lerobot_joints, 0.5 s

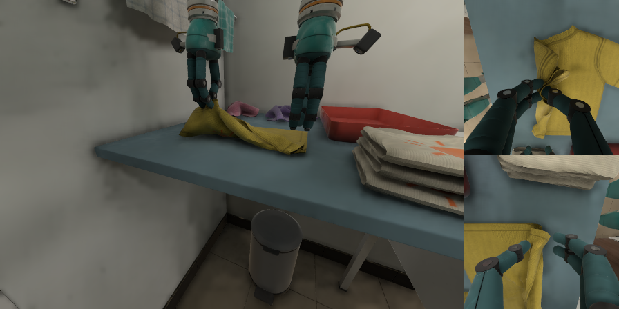R joints 107 35 -67 80 95 -98 -108, 508 -9 69, -9 1 -100, -99 7 9, 36, tips 0 -27 145, 12 26 147, -12 26 146. L joints 142 -15 128 90 -106 -83 129, 543 196 95, 0 1 -100, 98 -18 0, 0, tips 0 7 146, 12 -4 148, -12 -5 146. Torso joints 430. Base. Head 17 23. Camera 191 27 121, 88 27 -39, 29 -96 0
{"right_j1.pos": 106.7, "right_j2.pos": 34.9, "right_j3.pos": -66.9, "right_j4.pos": 79.9, "right_j5.pos": 95.1, "right_j6.pos": -98.0, "right_j7.pos": -107.7, "right_grip.pos": 28, "right_thumb_x.pos": 0.0, "right_thumb_y.pos": -26.9, "right_thumb_z.pos": 145.4, "right_index_x.pos": 11.5, "right_index_y.pos": 25.8, "right_index_z.pos": 146.6, "right_middle_x.pos": -11.5, "right_middle_y.pos": 25.9, "right_middle_z.pos": 146.4, "left_j1.pos": 141.9, "left_j2.pos": -15.1, "left_j3.pos": 128.1, "left_j4.pos": 89.6, "left_j5.pos": -106.1, "left_j6.pos": -83.3, "left_j7.pos": 129.2, "left_grip.pos": 0, "left_thumb_x.pos": 0.0, "left_thumb_y.pos": 7.3, "left_thumb_z.pos": 146.1, "left_index_x.pos": 11.5, "left_index_y.pos": -4.5, "left_index_z.pos": 147.9, "left_middle_x.pos": -11.5, "left_middle_y.pos": -4.7, "left_middle_z.pos": 146.3, "t1.pos": 430.4, "forward.pos": 0.0, "left.pos": 0.0, "turn_left.pos": 0.0, "pan.pos": 17.1, "tilt.pos": 23.0}

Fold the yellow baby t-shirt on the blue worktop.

{"right_j1.pos": 106.7, "right_j2.pos": 35.0, "right_j3.pos": -66.9, "right_j4.pos": 79.9, "right_j5.pos": 95.1, "right_j6.pos": -98.0, "right_j7.pos": -107.7, "right_grip.pos": 28, "right_thumb_x.pos": 0.0, "right_thumb_y.pos": -26.7, "right_thumb_z.pos": 145.4, "right_index_x.pos": 11.5, "right_index_y.pos": 25.5, "right_index_z.pos": 146.5, "right_middle_x.pos": -11.5, "right_middle_y.pos": 25.5, "right_middle_z.pos": 146.3, "left_j1.pos": 141.4, "left_j2.pos": -18.4, "left_j3.pos": 129.1, "left_j4.pos": 97.1, "left_j5.pos": -103.0, "left_j6.pos": -80.7, "left_j7.pos": 127.0, "left_grip.pos": 0, "left_thumb_x.pos": 0.0, "left_thumb_y.pos": -24.3, "left_thumb_z.pos": 124.9, "left_index_x.pos": 11.5, "left_index_y.pos": 22.3, "left_index_z.pos": 131.8, "left_middle_x.pos": -11.5, "left_middle_y.pos": 18.3, "left_middle_z.pos": 132.7, "t1.pos": 430.4, "forward.pos": 0.0, "left.pos": 0.0, "turn_left.pos": 0.0, "pan.pos": 17.2, "tilt.pos": 22.9}
